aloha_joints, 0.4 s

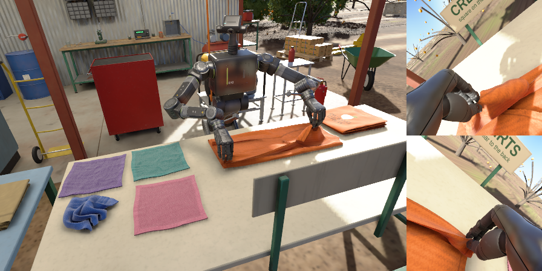R joints 57 46 -52 92 32 -59 43, 633 -270 862, 24 0 -97, 97 0 24, 0, tips 15 39 124, 22 51 126, 5 49 126, -13 47 122, -27 48 109. L joints 60 46 -52 107 31 -72 50, 587 219 914, 24 0 -97, -97 0 -24, 0, tips 15 -39 125, 22 -52 126, 4 -48 126, -13 -47 122, -28 -49 109. Torso joints 250. Base. Camera 1537 -615 1516, -85 21 -48, 28 96 -6
[1.040, 0.804, -0.916, 1.867, 0.549, -1.260, 0.881, 0.00, 0.015, -0.039, 0.125, 0.022, -0.052, 0.126, 0.004, -0.048, 0.126, -0.013, -0.047, 0.122, -0.028, -0.049, 0.109, 0.987, 0.795, -0.907, 1.611, 0.560, -1.024, 0.749, 0.00, 0.015, 0.039, 0.124, 0.022, 0.051, 0.126, 0.005, 0.049, 0.126, -0.013, 0.047, 0.122, -0.027, 0.048, 0.109, 0.250, 0.000, 0.000, 0.000]

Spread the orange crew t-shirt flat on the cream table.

[0.886, 0.881, -0.917, 2.023, 0.360, -1.196, 1.015, 0.00, 0.022, -0.084, 0.098, 0.018, -0.026, 0.112, 0.006, -0.035, 0.119, -0.013, -0.047, 0.122, -0.028, -0.049, 0.109, 0.875, 0.851, -0.882, 1.730, 0.413, -0.961, 0.866, 0.00, 0.021, 0.080, 0.099, 0.018, 0.024, 0.112, 0.005, 0.036, 0.118, -0.013, 0.047, 0.122, -0.027, 0.048, 0.109, 0.250, 0.000, 0.000, 0.000]
